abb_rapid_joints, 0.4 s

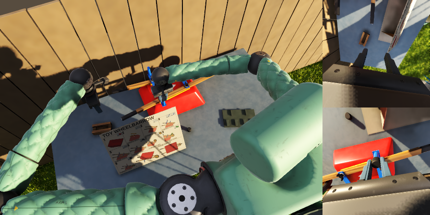R joints 66 19 -82 103 -113 95 80, 664 111 210, 1 0 -100, -3 100 0, 24. L joints 93 76 -92 120 91 -90 -45, 629 441 402, 0 0 -100, -100 -2 0, 50. Torso joints 794. Base. Camera -5 283 1303, 49 -11 -87, -35 -93 -8
T_ROB_R: MoveAbsJ [66.0,18.7,-82.1,103.0,-112.9,94.5,79.9], vmax, fine, tool0;
T_ROB_R: g_MoveTo 23.7;
T_ROB_L: MoveAbsJ [92.6,75.9,-91.6,120.0,90.8,-90.4,-44.5], vmax, fine, tool0;
T_ROB_L: g_MoveTo 49.7;
Set_torso [793.9];
Set_base [0.0,0.0,0.0];

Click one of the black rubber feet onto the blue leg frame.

T_ROB_R: MoveAbsJ [66.3,18.9,-81.8,103.7,-112.4,95.1,80.6], vmax, fine, tool0;
T_ROB_R: g_MoveTo 13.4;
T_ROB_L: MoveAbsJ [92.8,76.0,-91.4,120.3,90.9,-90.6,-44.4], vmax, fine, tool0;
Set_torso [792.9];
Set_base [-0.1,0.0,0.0];
